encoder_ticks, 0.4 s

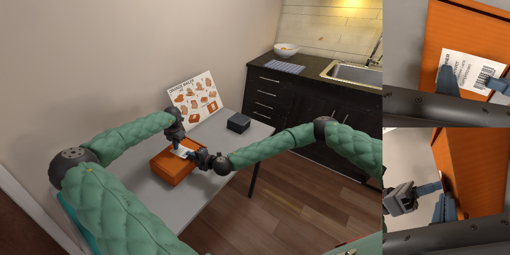R joints 70 32 -97 112 -13 -57 3, 799 71 93, 88 42 -24, -22 -11 -97, 0. L joints 93 30 -107 85 -86 75 -10, 881 111 92, 0 0 -100, -90 -44 0, 0. Torso joints 670. Base. Camera 130 330 816, 73 -31 -61, -41 -91 -4
2841,2413,940,3326,1896,1404,2077,0,3109,2386,831,3013,1070,2898,1934,0,670,0,0,2048

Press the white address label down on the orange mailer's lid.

2845,2415,943,3331,1905,1402,2072,14,3105,2385,830,3010,1069,2896,1932,0,670,0,0,2048
